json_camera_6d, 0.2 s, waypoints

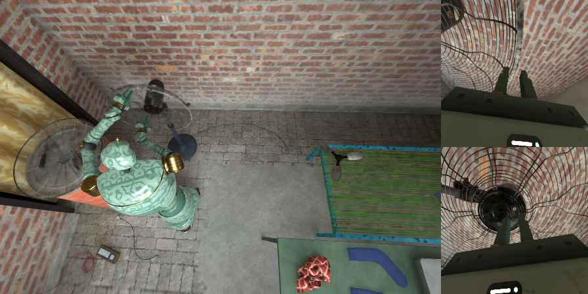R -604 -251 1567, 4 -93 37, -55 -33 -77, 19. L -602 -376 1294, 38 -86 34, -7 -39 -92, 24. Base. Camera 2359, -4 -40 -91
{"right": {"position": [-0.604, -0.251, 1.567], "rotation": [-0.836, 0.170, 0.521, -0.547, -0.327, -0.771], "gripper": 0.019}, "left": {"position": [-0.602, -0.376, 1.294], "rotation": [-0.920, -0.329, 0.211, -0.069, -0.395, -0.916], "gripper": 0.024}, "base": [0.000, 0.000, 0.000]}

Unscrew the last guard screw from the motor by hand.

{"right": {"position": [-0.604, -0.251, 1.567], "rotation": [-0.836, 0.170, 0.521, -0.547, -0.327, -0.771], "gripper": 0.019}, "left": {"position": [-0.596, -0.390, 1.298], "rotation": [-0.921, -0.330, 0.210, -0.068, -0.394, -0.917], "gripper": 0.024}, "base": [0.000, 0.000, 0.000]}
